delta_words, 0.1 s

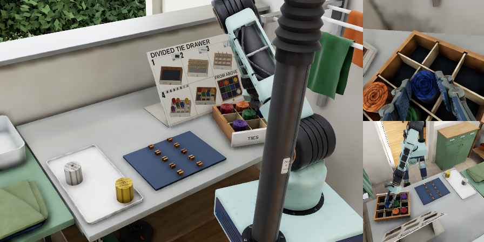R 329 738 1338, 33 73 60, 88 -1 -48, 45. Base. Camera 816, 1 51 86, 100 -1 0

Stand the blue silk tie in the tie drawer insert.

R down 2 near 1 tipaway 0 open 23 B500500500
